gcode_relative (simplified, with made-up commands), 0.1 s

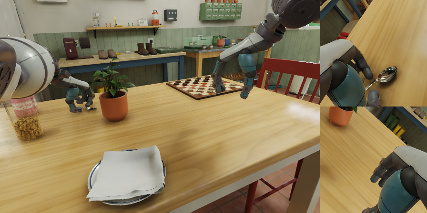R 573 -250 127, 1 0 -100, 97 26 1, 60, tips 21 18 154, 30 98 155, 6 98 155. L 969 183 3, 1 0 -100, -71 71 -1, 13, tips 24 -35 133, 26 -82 135, 8 -54 93. Camera 171 171 302, 85 -37 -38, -42 -91 -4

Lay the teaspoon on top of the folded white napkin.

T1 G91 G1 X0.0 Y0.0 Z0.0 A0.0 B0.0 C0.0 S60.3
T2 G91 G1 X0.0 Y0.3 Z-2.4 A0.0 B0.0 C0.0 S12.5
